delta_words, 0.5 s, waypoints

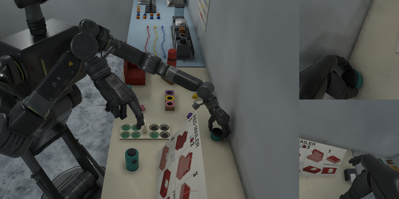R -73 521 595, 0 100 0, 83 0 -56, 96, tips 15 -12 123, 24 105 124, 6 106 125, -10 40 66, -22 39 59. L 331 943 953, 0 100 0, -72 0 69, 50, tips 15 -16 125, 24 -81 125, 6 -81 125, -10 -40 61, -21 -40 55. Base. Camera 1778, 0 61 79, 100 0 0

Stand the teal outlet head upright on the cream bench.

R left 1 up 1 away 1t500500500i499500500m500500500r500500500l500500500 L left 70 up 41 away 56 ccw 2 close 14t500484497i499508499m500508498r500500497l500499496 B500500500
